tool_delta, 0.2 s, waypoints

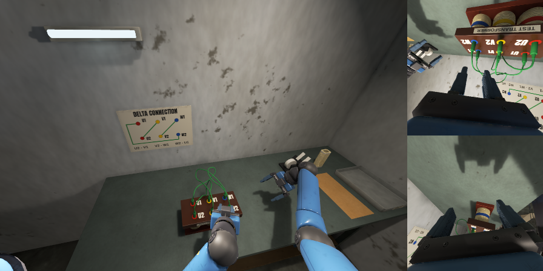R 352 688 486, -57 81 9, 34 34 -88, 94. L 92 585 322, 18 59 78, -98 5 19, 36. Base. Camera 839, 0 56 83, 100 0 0

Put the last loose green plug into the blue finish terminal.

R501500500 L455510472498500500519 B500500500
